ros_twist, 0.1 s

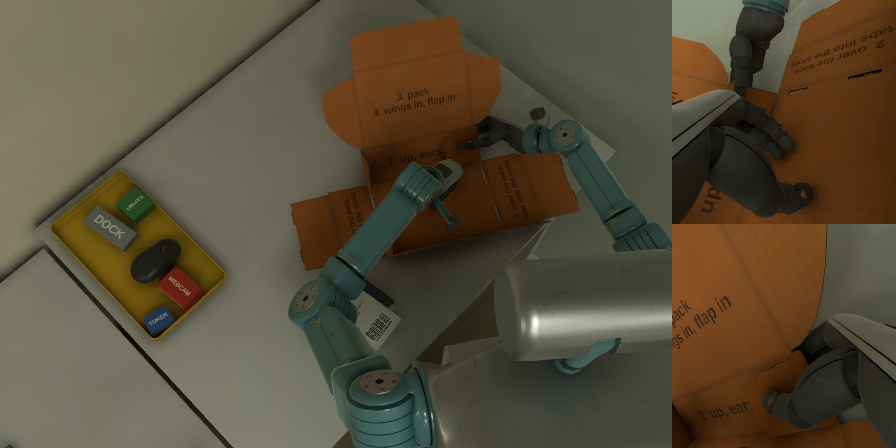R 656 -62 799, -9 97 -22, 86 -4 -52, 9, tips 16 36 123, 21 60 124, 4 59 124. L 554 1 777, 1 0 -100, -70 71 -1, 38, tips 15 -20 123, 21 -73 125, 4 -74 125. Base. Camera -79 329 2180, 40 -7 -92, -18 -98 -1

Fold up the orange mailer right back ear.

right_twist: {linear: {x: 0.002, y: -0.086, z: 0.005}, angular: {x: -0.39, y: -0.09, z: -0.34}}
right_gripper: {position: 0.013}
right_thumb: {thumb_x: 0.000, thumb_y: -0.018, thumb_z: 0.003}
right_index: {index_x: 0.000, index_y: 0.013, index_z: 0.001}
right_middle: {middle_x: 0.000, middle_y: 0.014, middle_z: -0.004}
left_twist: {linear: {x: 0.000, y: 0.000, z: 0.000}, angular: {x: 0.00, y: 0.00, z: 0.00}}
left_gripper: {position: 0.023}
left_thumb: {thumb_x: 0.000, thumb_y: -0.021, thumb_z: 0.000}
left_index: {index_x: 0.000, index_y: 0.028, index_z: -0.002}
left_middle: {middle_x: 0.000, middle_y: 0.000, middle_z: 0.000}
cmd_vel: {linear: {x: 0.000, y: 0.000}, angular: {z: 0.00}}
